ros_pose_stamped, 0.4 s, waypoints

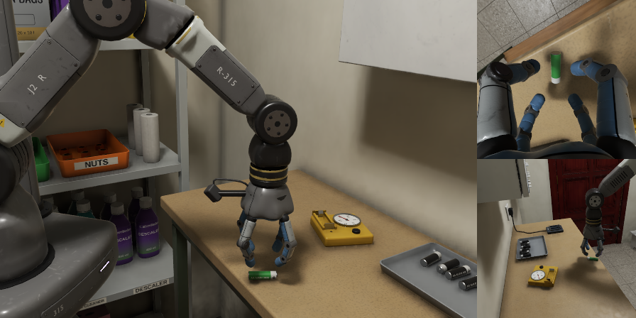R 381 182 912, 0 -1 -100, 47 88 -1, 51, tips 0 -34 123, 31 0 123, 0 31 123, -31 0 123. Camera 502 -445 1297, -25 91 -33, 96 27 2
pose: {position: {x: 0.3808, y: 0.1820, z: 0.9117}, orientation: {x: -0.242, y: -0.970, z: 0.005, w: 0.001}}
gripper: {position: 0.0511}
thumb: {thumb_x: 0.0000, thumb_y: -0.0339, thumb_z: 0.1232}
index: {index_x: 0.0306, index_y: 0.0000, index_z: 0.1233}
middle: {middle_x: 0.0000, middle_y: 0.0306, middle_z: 0.1233}
ring: {ring_x: -0.0306, ring_y: 0.0000, ring_z: 0.1233}

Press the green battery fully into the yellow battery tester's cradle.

pose: {position: {x: 0.3811, y: 0.1816, z: 0.9122}, orientation: {x: -0.241, y: -0.970, z: 0.004, w: 0.000}}
gripper: {position: 0.0397}
thumb: {thumb_x: 0.0000, thumb_y: -0.0296, thumb_z: 0.1227}
index: {index_x: 0.0299, index_y: 0.0000, index_z: 0.1231}
middle: {middle_x: 0.0000, middle_y: 0.0299, middle_z: 0.1231}
ring: {ring_x: -0.0299, ring_y: 0.0000, ring_z: 0.1231}
